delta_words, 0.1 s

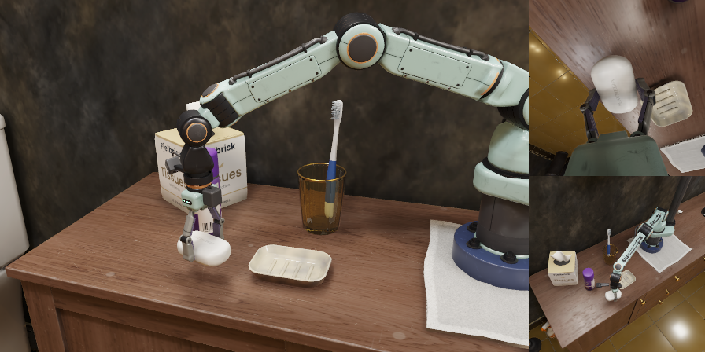R -112 406 710, 0 100 0, 60 0 80, 59. Camera 474, -1 37 93, 100 3 0

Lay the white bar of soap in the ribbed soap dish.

R right 68 up 5 away 6 ccw 9 close 18
